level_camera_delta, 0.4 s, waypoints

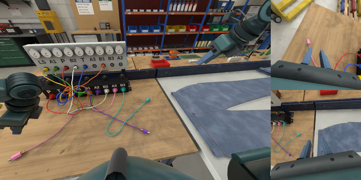R 305 155 394, -20 85 49, 92 -1 39, 32. L -435 325 176, -56 81 -16, -29 -1 96, 26. Base. Camera 456, 0 63 77, 100 0 0

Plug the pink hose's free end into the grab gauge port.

R500500500 L458583444499455499500 B500500500
